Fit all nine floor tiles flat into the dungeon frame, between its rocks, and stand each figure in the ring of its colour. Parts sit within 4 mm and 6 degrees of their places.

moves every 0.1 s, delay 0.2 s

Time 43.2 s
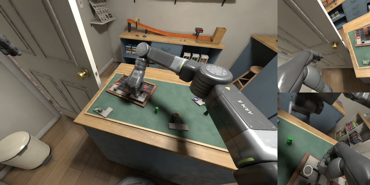C544 R498604352500600499451499413002t515534624i516559625m507545563r490543556l478542551e559556320 L406537317500600500514500401096t515512623i521394624m504394625r487393622l472396602e368537248

R501508499
R501507499
R501504499
hold
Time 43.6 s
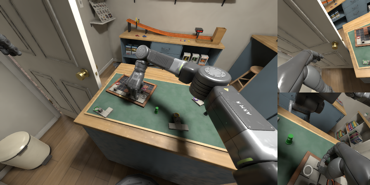C544 R498607352500600499451499413002t515534624i516559625m507545563r490543556l478542551e559557320 L406537317500600500514500401096t515512623i521394624m504394625r487393622l472396602e368537248

hold
Rt501509497i501491497
R501498499t500503499i500497499
Rt500499500i500501500
R501497499t500499500i500501500
R502497499t500498500i500502500
R503495499t500498500i500502500
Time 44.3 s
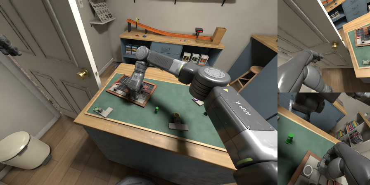C544 R498607352500600499451499413005t515533624i516561626m507545563r490543556l478542551e559558320 L406537317500600500514500401096t515512623i521394624m504394625r487393622l472396602e368537248

R509487499500502501500t501496500i500504500
R518479498500504501500m500500501
R535478497500508500500t500498500m500498504r500499502l500500503e540489494
R548483495500511500500m500498507r500498506l500499504e552491490
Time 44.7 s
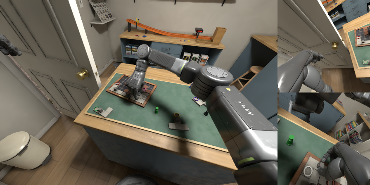C544 R502603351499600499449499414010t516529624i516564626m507545563r490543556l478542551e564556320 L406537317500600500514500401096t515512623i521394624m504394625r487393622l472396602e369537248

R556489495500514500500m500498505r500498504l501497506e558495485
R558493495500514500500i499500500m499501506r500498506l501498503e557498480
R557496495500514500500r500499505l500499502e552499478
R557497495500514500500m499501504r500499505l500500502e549501476
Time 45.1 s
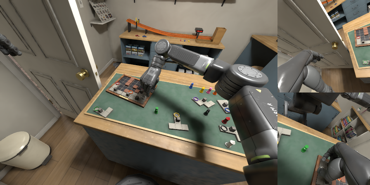C544 R521598350499600500435500424010t515528624i516565626m507542570r490541561l478540556e585553315 L406537317500600500514500401096t515512623i521394624m504394625r487393622l472396602e368537248

R556499495499514500500r500500502e545502473
R557499495499514500500m500500502r500500501e542502471
R557499495500514500500l501500501e538500471
R557500494500514500500r500500501e535501470
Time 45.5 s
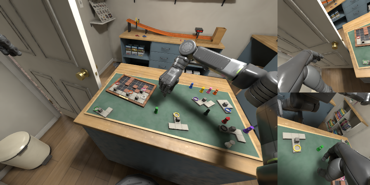C544 R544598348499600500421499438011t515528624i515565626m506543573r490540565l478540558e604554304 L406537317500600500514500401096t515512623i521394624m504394625r487393622l472396602e368537248

R556499495500514500500e531501470
R556499495500513499500l500499501e527500470
R557499495500513499500
R556499495500514500500
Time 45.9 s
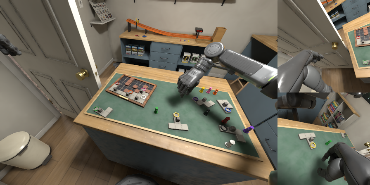C544 R567597347499600500411499455011t515528624i515565626m506543574r490540566l479540559e618554291 L406536317500600500514500401096t515512623i521394624m504394625r487393622l472396602e368537248

R556500495500514500500
R556499495500514499500
R556499495500513499500
R556500495500514500500
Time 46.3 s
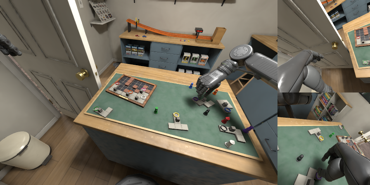C544 R589598345499600500404499473011t515528624i515565626m506543574r490540566l478539559e625555281 L406536317500600500514500401096t515512623i521394624m504394625r487393622l472396602e368537248

R555502494500514500500
R552503495500513499500e507496487
R541505496500510499500e504496493
R530506498500507499500e501501496
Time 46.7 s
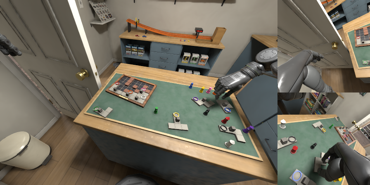C544 R611599343499600500400499491011t515528624i515565626m506543574r490540566l478539560e629555274 L406536317500600500514500401096t515512623i521394624m504394625r487393622l472396602e368537248

R515505498500504500500e501502498
hold
hold
hold
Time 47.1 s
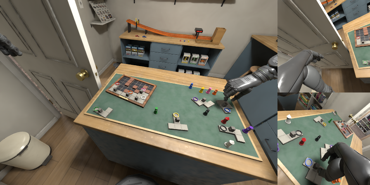C544 R620601343499600500400499498011t515528624i515565626m506543574r490540566l478539560e629555273 L406537317500600500514500401096t515512623i521394624m504394625r487393622l472396602e368537248

hold
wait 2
R498498500
hold
hold
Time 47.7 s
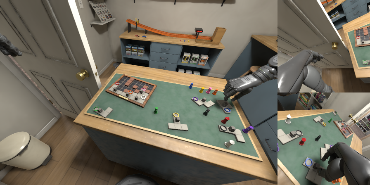C544 R619601343499600500400499498011t515528624i515565626m506543574r490540566l478539560e629555273 L406537317500600500514500401096t515512623i521394624m504394625r487393622l472396602e368537248

R499499499
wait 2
R499505499500500499500
R499511498
R500515498
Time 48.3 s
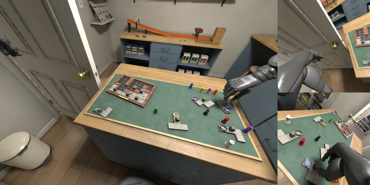C544 R619602343500600500400500498011t515528624i515565626m506543574r490540566l478539560e629555273 L406537317500600500514500401096t515512623i521394624m504394625r487393622l472396602e368537248

R500515499t500503500i501496500
R499512500t500505500i501494500
R499507500i501494500
Rt499504500i500494500
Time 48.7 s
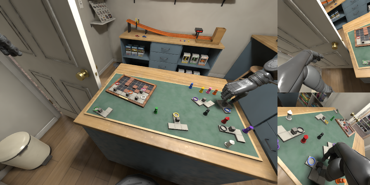C544 R619608342500600500400500498007t515531624i516563626m506543574r490540566l478539560e629556272 L406537317500600500514500401096t515512623i521394624m504394625r487393622l472396602e368537248

R500500499t499500500i500497500
Rt500505499i500494498m500500499r500500499
Rt501510497i502490496m500500497r500500497l501501498
Rt502514496i502487495
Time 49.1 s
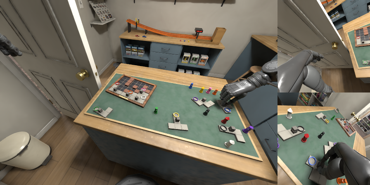C544 R619609342500600500400500498004t515532625i516559626m506543574r490540566l478539559e629557272 L406537317500600500514500401096t515512623i521394624m504394625r487393622l472396602e368537248

Ri502488496m500500497r500500497l501501497
Rt502514496i502487496m500500497r500500497
R497492500m500500497r500500497l500500498
R493479502m500500497r500500497l500500498
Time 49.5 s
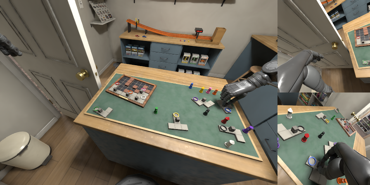C544 R619609342500600500400500498002t515533624i516558626m506544571r490540563l479540557e629557272 L406537317500600500514500401096t515512623i521394624m504394625r487393622l472396602e368537248

R482468506500501500500
R467464510500502500500m500500497r500500497l500501498
R455471514500503500500
R448479517500503500500m500500497r500501497l500501498
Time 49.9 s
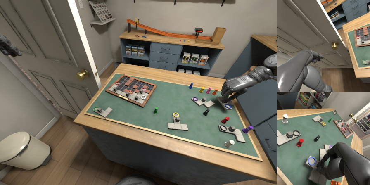C544 R613599345500600500400500500002t515533624i516558626m506544568r490540560l479540554e629555273 L406537317500600500514500401096t515512623i521394624m504394625r487393622l472396602e367537248

R445488518499503500500e491495517
R444493518500503500500m500500497l500501498e490495518
R444497518500504500500e488497520
R443498518500504500500m500501498r499501499e485498524
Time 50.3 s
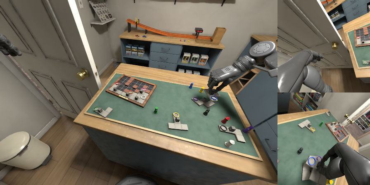C544 R592592352501600499400501504003t515533624i516558626m506544565r490541557l478541552e626552280 L406536317500600500514500401096t515512623i521394624m504394625r487393622l472396602e368537248

R443499518501504501500e484498523
R444500518501503501500
R445499518501503500500r500502499
R444499518500504500500
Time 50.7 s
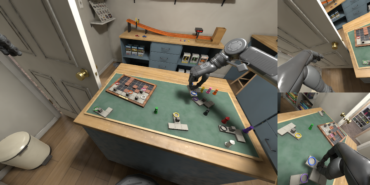C544 R569593359500600500400500509003t515533624i516558626m506545563r490542556l478542551e619552289 L406537317500600500514500401096t515512623i521394624m504394625r487393622l472396602e368537248

R444498518500504500500e472496529
R444499518501504500500e471495527
R444498518501503500500e468495526
R445499517501503500500e465497526
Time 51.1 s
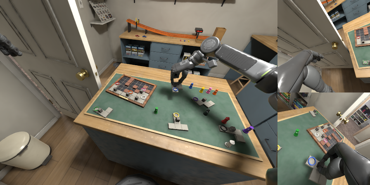C544 R546593367501600499401501514003t515533624i516558626m506545563r490543556l478542551e608551301 L406537317500600500514500401096t515512623i521394624m504394625r487393622l472396602e368537248

R444498518501504501500e461496526
R445499518500504501500e459497523
R444499518500504500500e454498523
R444500518501504500500e451497521
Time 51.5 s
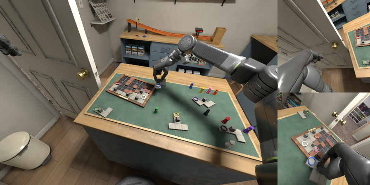C544 R524593375500600499402500519003t515533624i516558626m506545563r490543556l478542551e593550311 L406537317500600500514500401096t515512623i521394624m504394625r487393622l472396602e368537248

R446500517501503500500
R451499516501503500500
R459502513501503500500
R470502510
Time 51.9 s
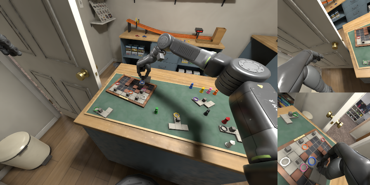C544 R502594382501600499403501523003t515533624i516558626m506545563r490543556l478542551e573549318 L406537317500600500514500401096t515512623i521394624m504394625r487393622l472396602e368537247

R483502506
R494501502
hold
hold
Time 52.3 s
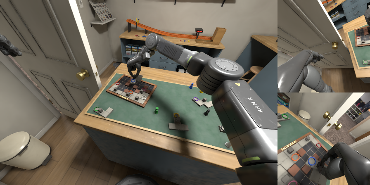C544 R493595385501600500403501525003t515533624i516558626m506545563r490543556l478542551e563550320 L406537317500600500514500401096t515512623i521394624m504394625r487393622l472396602e369537247

hold
hold
hold
R502499499
R503498499
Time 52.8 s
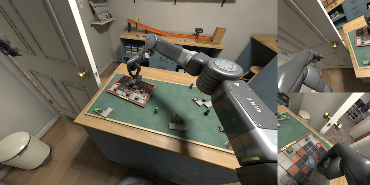C544 R493595385501600500403501525003t515533624i516558626m506545563r490543556l478542551e563550320 L406537317500600500514500401096t515512623i521394624m504394625r487393622l472396602e368537247

hold
hold
hold
hold
B502506497
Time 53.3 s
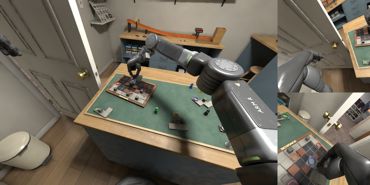C544 R494595385501600500403501525003t515533624i516558626m506545563r490543556l478542551e563550320 L406537317500600500514500401096t515512623i521394624m504394625r487393622l472396602e368537247

B505517491
B509529484
R496500499 B513539478
B517549474
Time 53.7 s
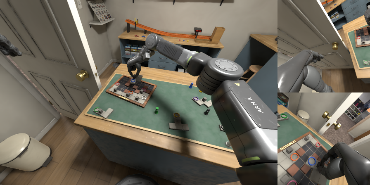C544 R493594386500600500403500525003t515533624i516558626m506545563r490543556l478542551e561550320 L406536317500600500514500401096t515512623i521394624m504394625r487393622l472396602e366537248

B519556470
B520559468
B521560466
B521558468
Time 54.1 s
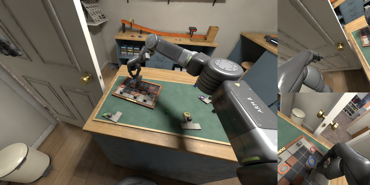C544 R494595385501600500403501525003t515533624i516558626m506545563r490543556l478542551e563550320 L406537317500600500514500401096t515512623i521394624m504394625r487393622l472396602e368537248

B519554470
B516548474
B513540478
R503498498 B509529484
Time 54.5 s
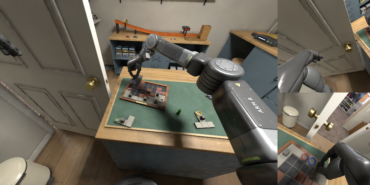C544 R494595385501600500403501525003t515533624i516558626m506545563r490543556l478542551e565550320 L407537317500600500514500401096t515512623i521394624m504394625r487393622l472396602e369537247

B505517490
hold
hold
hold
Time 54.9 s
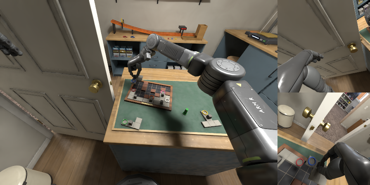C544 R495595385501600500403501525003t515533624i516558626m506545563r490543556l478542551e566550320 L407537317500600500513500401096t515512623i521394624m504394625r487393622l472396602e370537248

hold
hold
hold
hold
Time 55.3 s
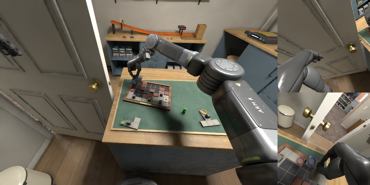C544 R493595385501600500403501525003t515533624i516558626m506545563r490543556l478542551e563550320 L406537317500600500514500401096t515512623i521394624m504394625r487393622l472396602e368537247

hold
hold
hold
R502510499500501500500
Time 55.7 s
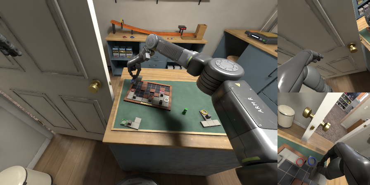C544 R494595385501600500403501525003t515533624i516558626m506545563r490543556l478542551e564550320 L406537317500600500514500401096t515512623i521394624m504394625r487393622l472396602e368537248

R504521500500502500500
R506523500501502501500
R506514501501502501500
R504507500
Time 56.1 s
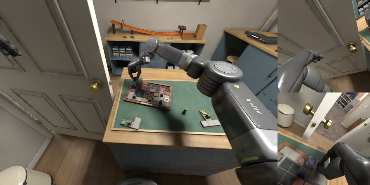C544 R495601385501600500404501527003t515533624i516558626m506545563r490543556l478542551e565554320 L406537317500600500514500401096t515512623i521394624m504394625r487393622l472396602e368537247

R502505499
R501505499
R501507499
R501507499
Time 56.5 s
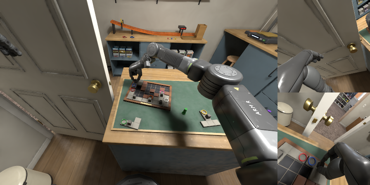C544 R495604386500600500404500528003t515533624i516558626m506545563r490543556l478542551e566555320 L406537317500600500514500401096t515512623i521394624m504394625r487393622l472396602e368537247

R501508499
R502505499
hold
hold
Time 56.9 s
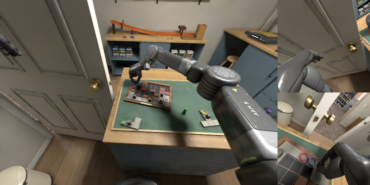C544 R495607386500600500404500528002t515535624i516560626m506545563r490543556l478542551e566557320 L406537317500600500514500401096t515512623i521394624m504394625r487393622l472396602e368537248

hold
hold
Rt501506498i501493498
R501498499t500501500i500501500
Rt500499500
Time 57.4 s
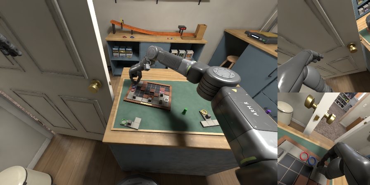C544 R495607386500600501404500528002t515535624i516560626m506545563r490543556l478542551e566557320 L406537317500600500514500401096t515512623i521394624m504394625r487393622l472396602e368537248

Rt500499500i500502500
R501497499t500498500i500502500
R501495498t500498500i499503500
R501487492t500495500i499505500m500499504r500498504l501498502
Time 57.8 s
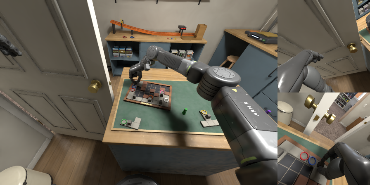C544 R495607385500600500404500528006t515532624i516562626m506545563r490543556l478542551e566557320 L406537317500600500514500401096t515512623i521394624m504394625r487393622l472396602e368537247

R500480484t500496500i499503499l500499503e515486497
R499479469m500499508r500498507l501498506e525482495
R498483456i500500499m500500505l500500504e532483492
R498488448r500500503e535486489
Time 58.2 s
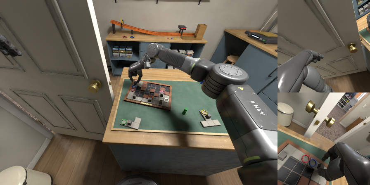C544 R495601379500600501404500528011t515528624i515566626m507544567r490541560l478540554e572552319 L406537317500600500514500401096t515512623i521394624m504394625r487393622l472396602e368537247

R498493446m500500502r500500502l500500502e529488490
R497496445499501500500m500500502r500500502e525489490
R497498445m500500502r500500502e522489490
R497499446m500500502r500500502l500500501e518489491
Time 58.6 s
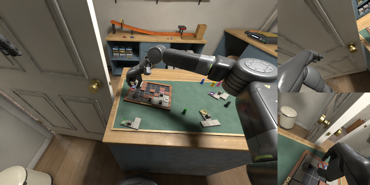C544 R493598359500600501404500528011t515528624i515566625m507543571r490541564l478540558e584547315 L406537317500600500514500401096t515512623i521394624m504394625r487393622l472396602e368537248

R497499446m500500502e514489492
R497500446e512490493
R497500446l501499501e509489494
R498502447
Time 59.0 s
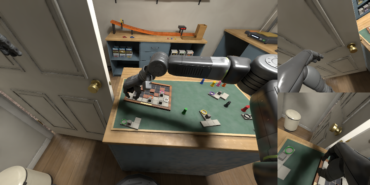C544 R492598337500600501404500529011t515528624i515566625m507543573r490541566l478540559e591542311 L406537317500600500514500401096t515512623i521394624m504394625r487393622l472396602e368537248

R498503450
R498505460499501500500
R499506472
R500504485
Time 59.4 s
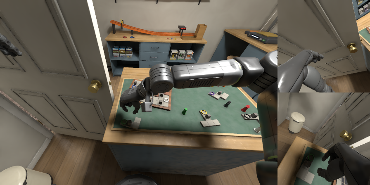C544 R491599318500600500404500529011t515528624i515566625m507543573r490541566l479539560e592540310 L406537317500600500514500401096t515512623i521394624m504394625r487393622l472396602e368537248

hold
hold
hold
R500505499
R500512499
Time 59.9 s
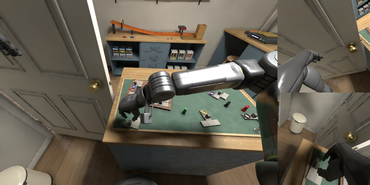C544 R491601314500600500405500530011t515528624i515566625m507543573r490541566l479539560e592540311 L406537317500600500514500401096t515512623i521394624m504394625r487393622l472396602e368537248

R500516499500500501500
R501516499t500503500i500498500
R502512499t500505500i500496500
R502507499t500505500i500496500
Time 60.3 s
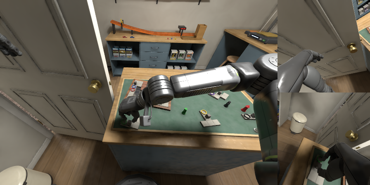C544 R490605314500600500405500530011t515528624i515566625m507543573r490541566l479539560e591544312 L406537317500600500514500401096t515512623i521394624m504394625r487393622l472396602e368537248

R501502500t500505500i501495500
Rt500505500i501495500
Rt500505500
R501500499t500503499i500497499
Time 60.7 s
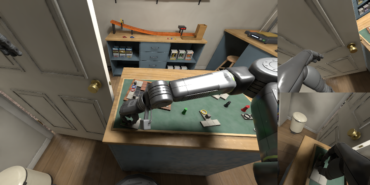C544 R490609314500600500405500530004t515533625i516562625m507543574r490541566l479539560e591545312 L406537317500600500514500401096t515512623i521394624m504394625r487393622l472396602e368537248

Rt501508497i501492497m500500498r500500498l500500498e499496500
R501500499t501512495i502488495m500500497r500500497
Rl501500497
Rt501513496i502488496m500500497r500500497l501501497
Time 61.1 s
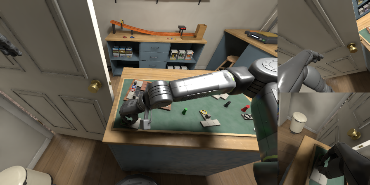C544 R490609314499600500405499530002t515534624i516560625m507544573r490541565l479539559e591544312 L406537317500600500514500401096t515512623i521394624m504394625r487393622l472396602e368537248

R501492500m500500497r500500497
R502479502500502500500m500500497l501500498
R502470508500507500500m500500497r500500497l500500498
R503468514500512500500
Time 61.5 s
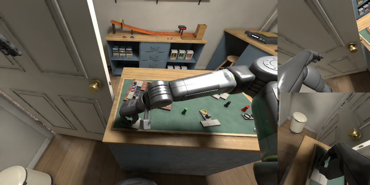C544 R490607314500600500405500530002t515535624i516560625m507544569r490541561l479540555e591543311 L406537317500600500514500401096t515512623i521394624m504394625r487393622l472396602e368537248

R504474520500516500500m500500497r500501497l500500498
R505481523500519500500
R505490524500520500500t502512496m500500497r500501498l500501498
R505495524501520500500
